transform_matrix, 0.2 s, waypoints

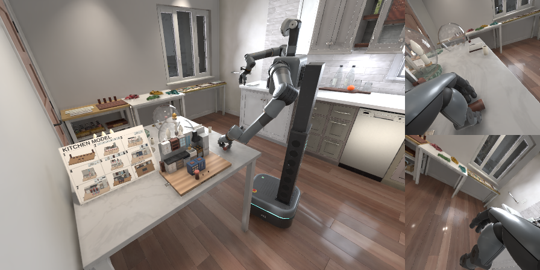R 510 -250 1201, 1 0 -100, 78 -63 1, 61, tips 16 8 124, 27 85 125, 6 86 124, -13 40 66. L 282 447 884, 1 -33 -94, -100 -1 -1, 30, tips 17 -23 123, 26 -70 125, 6 -70 124, -13 -40 67. Base. Camera -257 1378 1524, 56 -69 -45, -79 -61 -5
right matrix: 0.628 0.778 0.008 0.510 0.778 -0.628 -0.004 -0.250 0.002 0.009 -1.000 1.201; gripper: 0.061; thumb: 0.016 0.008 0.124; index: 0.027 0.085 0.125; middle: 0.006 0.086 0.124; ring: -0.013 0.040 0.066
left matrix: 0.007 -1.000 0.013 0.282 -0.942 -0.010 -0.335 0.447 0.335 -0.010 -0.942 0.884; gripper: 0.030; thumb: 0.017 -0.023 0.123; index: 0.026 -0.070 0.125; middle: 0.006 -0.070 0.124; ring: -0.013 -0.040 0.067
base: 0.000 0.000 0.000

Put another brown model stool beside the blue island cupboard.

right matrix: 0.629 0.778 0.008 0.511 0.778 -0.629 -0.002 -0.249 0.004 0.008 -1.000 1.201; thumb: 0.016 0.007 0.124; middle: 0.006 0.085 0.125
left matrix: 0.000 -1.000 0.022 0.281 -0.761 -0.015 -0.649 0.451 0.649 -0.017 -0.761 0.885; gripper: 0.031; thumb: 0.017 -0.025 0.123; index: 0.025 -0.070 0.124
